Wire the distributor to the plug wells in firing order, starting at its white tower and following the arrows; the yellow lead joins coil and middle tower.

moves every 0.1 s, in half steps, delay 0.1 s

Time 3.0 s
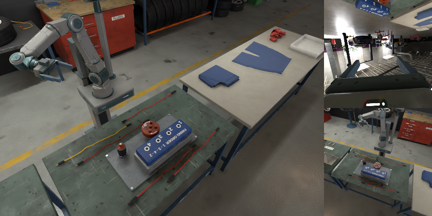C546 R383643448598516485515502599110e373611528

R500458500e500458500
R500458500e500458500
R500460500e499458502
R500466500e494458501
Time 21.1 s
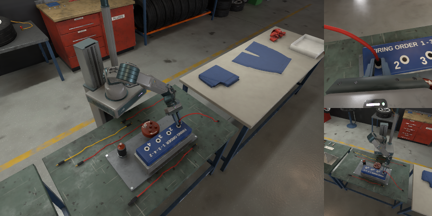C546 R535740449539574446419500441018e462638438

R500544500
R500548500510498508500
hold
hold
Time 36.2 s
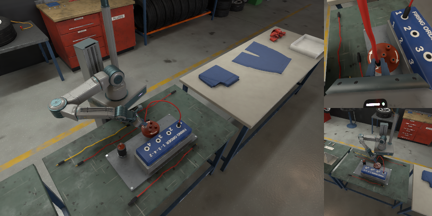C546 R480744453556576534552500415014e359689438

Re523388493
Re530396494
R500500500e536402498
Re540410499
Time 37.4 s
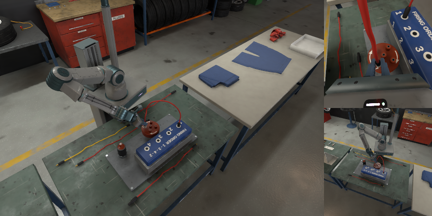C546 R480744453556576533552499414014e378645438

hold
R500500500500500500510
hold
hold
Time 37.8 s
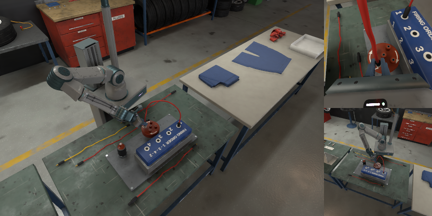C546 R480744452556576533552499414024e378645438

hold
R499498499
R489488494
R478472488
R467456481
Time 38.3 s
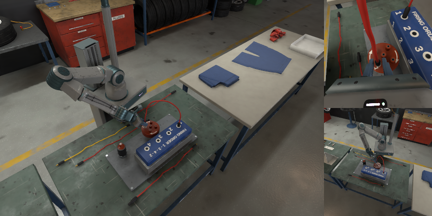C546 R478743452556576533552499414024e374644441

R459446472499500501500
R453440457496500504500
R451440439490500509512
R456452421482498516500
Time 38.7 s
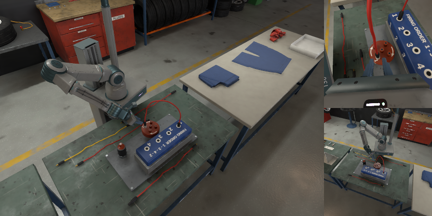C546 R469731444554578531552498414024e365639453

R464466409475498523500
R472480404472498525500
R478486404470500527500
R482490403472500528500
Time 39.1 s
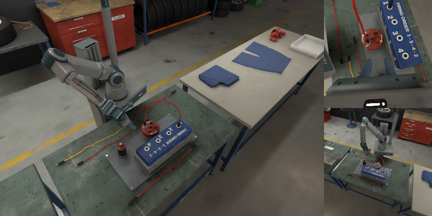C546 R462725425540590516554491416036e374627456

R487492402472498528500
R491496400474498528500
R495498402474500528500
R498500405473500530500
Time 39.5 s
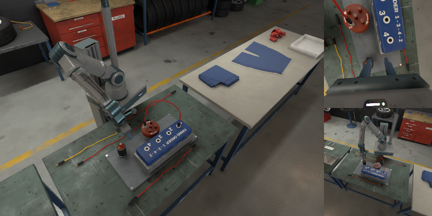C546 R460723405521598499557487419036e389621452

R501500405473498530500
R503504405474498531500e574504463
R506506405476500533500e574514457
R510510407476500533500
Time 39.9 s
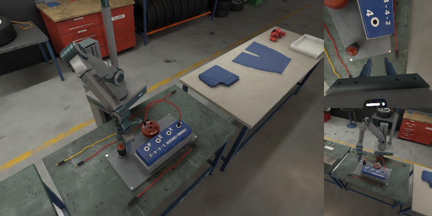C546 R460723385500598481561485422036e405621445

R514514412476498533500
R520522415479498533500
R527530419480500534500
R533538427480500534500
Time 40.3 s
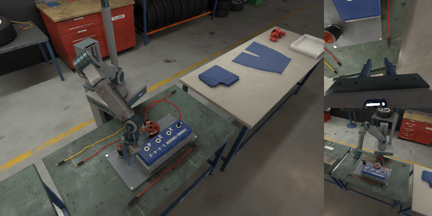C546 R463726367478591466565487425036e422628435

R540548437480500534500e593572451
R542558451481500536500
R543568461483500537500
R544576471484498536500
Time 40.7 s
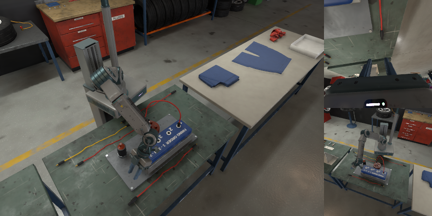C546 R471736354457578454567494426036e442644426

R535582479486500529500
R518582484491500519500e555588480
R504568486
R499540493498500504500
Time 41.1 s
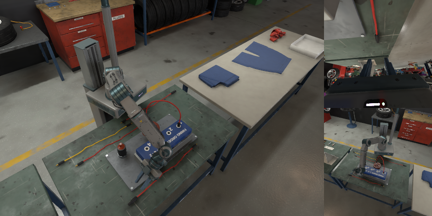C546 R477752350444565449567500426036e455662422

hold
hold
hold
R490524492501498499500
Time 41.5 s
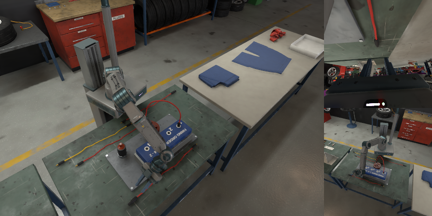C546 R477755349443564448567500426036e456663422

R484550485
R478568482
R478570482
R478566482
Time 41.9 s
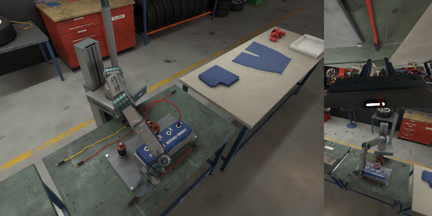C546 R474765346444564448568500426036e456672420

R480560483500498497500e494550487
R485548487e493542490
R489534491e496532493
R496518496
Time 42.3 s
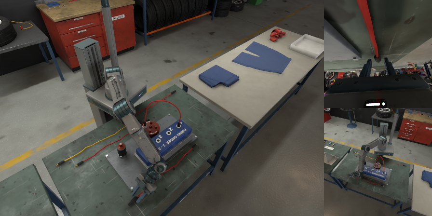C546 R470777343444565448568500427036e455681418

hold
hold
R497502500500500500464
hold
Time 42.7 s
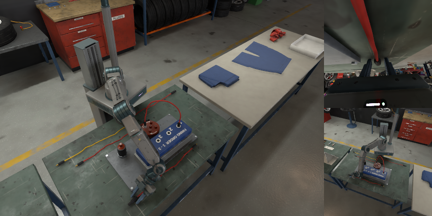C546 R470778342445565448568500427036e455681418

hold
hold
R507490499
R520466495497500497500
